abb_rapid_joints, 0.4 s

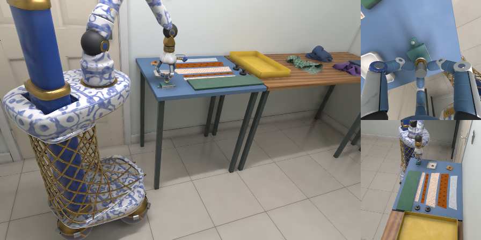R joints -9 31 -26 121 24 33 143, 438 -90 860, 0 0 -100, -100 -4 0, 29, tips 0 -23 132, 19 11 133, -20 11 133. Torso joints 529. Base. Camera -520 -862 1404, 69 47 -56, 61 -79 10
MoveAbsJ [-8.9,30.6,-26.3,121.0,24.1,33.4,143.3], vmax, fine, tool0;
g_MoveTo 29.0;
Set_thumb [0.0,-22.7,132.1];
Set_index [19.0,11.0,133.1];
Set_middle [-20.2,10.5,133.1];
Set_torso [529.1];
Set_base [0.0,0.0,0.0];

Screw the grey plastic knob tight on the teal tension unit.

MoveAbsJ [1.8,28.6,-13.5,121.0,12.0,31.5,99.6], vmax, fine, tool0;
g_MoveTo 31.1;
Set_thumb [0.0,-23.6,132.1];
Set_index [20.3,11.6,133.1];
Set_middle [-21.5,11.1,133.1];
Set_base [0.1,0.0,0.0];
